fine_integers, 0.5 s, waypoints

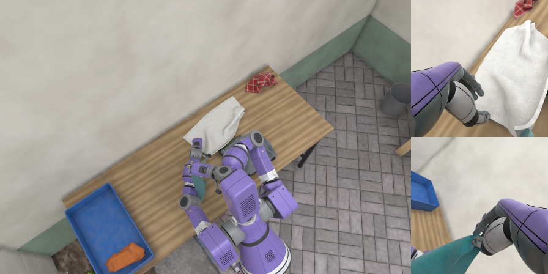R 413 65 483, 48 0 -88, 67 65 37, 0, tips 18 44 122, 22 60 126, 4 58 126, -13 52 122. L 655 -116 89, 11 -8 -99, -81 57 -14, 31, tips 15 -24 124, 21 -69 126, 4 -69 126, -12 -70 121. Base. Camera -87 275 1983, 37 -22 -90, -59 -80 -5
41345,6454,48276,11234,24264,2908,0,1829,4414,12188,2211,5984,12609,450,5808,12627,-1272,5165,12203,65459,-11551,8935,-14220,27230,-1914,3081,1514,-2354,12435,2103,-6929,12560,400,-6941,12554,-1231,-7028,12138,0,0,0

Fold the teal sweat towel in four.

41340,6470,48292,11230,24270,2915,0,2037,7537,10349,1943,3495,11490,463,4500,11932,-1273,5338,12203,65424,-12935,3501,-14257,27164,-1933,3078,1498,-2386,12460,2101,-6946,12564,396,-7114,12458,-1233,-6997,12141,-5,17,0
